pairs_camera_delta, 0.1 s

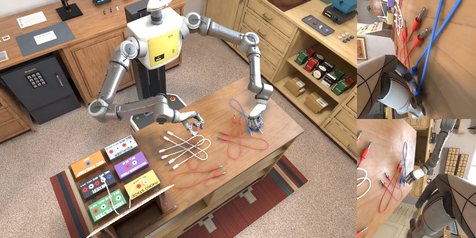R 110 61 1277, 64 75 18, 63 -64 44, 12, tips 16 31 122, 18 71 124, 7 47 80, -11 43 71. L 485 57 1516, 35 90 26, 86 -41 29, 0, tips 18 -40 122, 20 -63 123, 7 -47 76, -11 -43 67. Base. Camera 1288, 2 -55 -83

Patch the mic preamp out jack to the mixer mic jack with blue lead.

R: position x=+0 y=+0 z=+0 grip=+1 thumb thumb_x=+0 thumb_y=+0 thumb_z=+0 index index_x=+0 index_y=+0 index_z=+0 middle middle_x=+0 middle_y=+0 middle_z=+0 ring ring_x=+0 ring_y=+0 ring_z=+0 | L: position x=+2 y=-22 z=-33 rotation rx=+0.0 ry=-0.3 rz=-0.4 thumb thumb_x=+1 thumb_y=-14 thumb_z=-6 index index_x=+1 index_y=+12 index_z=-5 middle middle_x=+0 middle_y=+0 middle_z=-2 ring ring_x=+0 ring_y=+0 ring_z=-2 | base forward=+0 left=+0 turn_left=+0.0
